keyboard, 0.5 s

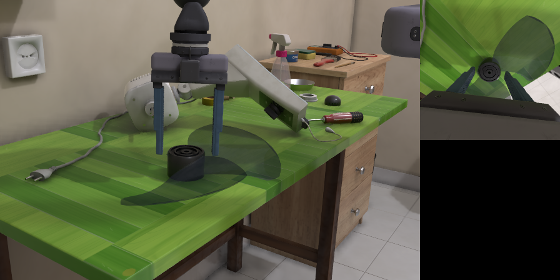R -37 283 825, -2 100 -8, 100 3 4, 88. Camera 336, 0 31 95, 100 -1 0

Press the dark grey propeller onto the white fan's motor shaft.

> s7 i20 q5 j2
